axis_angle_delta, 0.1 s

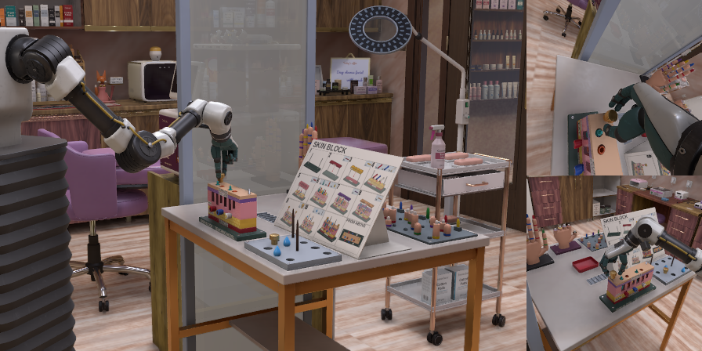R 552 -386 160, 0 -1 -100, 95 32 0, 35, tips 15 22 125, 24 72 126, 6 71 125, -10 40 66, -21 39 60. Base. Camera -1438 -1453 588, 89 41 -19, 42 -91 0

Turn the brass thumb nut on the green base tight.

position: 0.0 0.0 0.0; rotation: 0.02 0.01 1.00 26.0; gripper: 3.4; thumb: 0.0 0.0 0.0; index: 0.0 0.1 0.0; middle: 0.0 0.0 0.0; ring: 0.0 0.0 0.0; little: 0.0 0.0 0.0
base: 0.0 0.0 0.0
